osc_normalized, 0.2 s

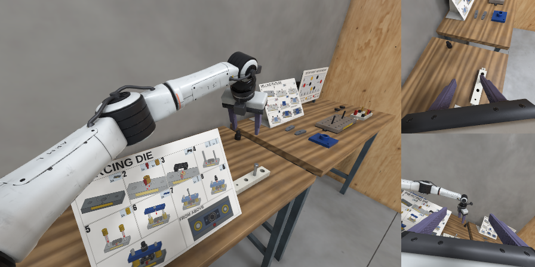R 371 -129 1395, 67 74 -7, 69 -59 42, 128. L 735 163 1115, 48 -2 -87, -4 -100 0, 72. Base. Head 28 28. Camera 150 43 1398, 78 41 -47, 47 -88 0

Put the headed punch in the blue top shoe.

[0.000, 0.000, 0.000, 0.000, 0.000, 0.000, -1.00, 0.042, -0.189, -0.202, -0.002, -0.036, 0.038, -0.12, 0.000, 0.000, 0.000, 0.000, 0.000]
